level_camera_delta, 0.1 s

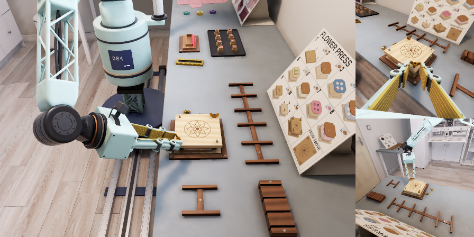R -47 604 597, 72 57 40, 49 -1 -87, 31. Base. Camera 674, -3 65 76, 100 4 0

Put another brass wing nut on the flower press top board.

R500503500500500500494 B500500500
